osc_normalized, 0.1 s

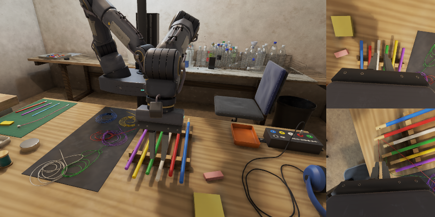R 417 210 47, 9 34 -94, 97 -24 0, 8. L 716 252 64, 17 0 -99, -2 -100 0, 18. Camera 1067 322 368, -89 -15 -44, -18 98 2

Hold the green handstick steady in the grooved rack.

[0.016, -0.008, 0.000, 0.003, 0.007, 0.012, 0.84, 0.006, -0.027, -0.059, 0.000, 0.000, 0.000, 0.66]
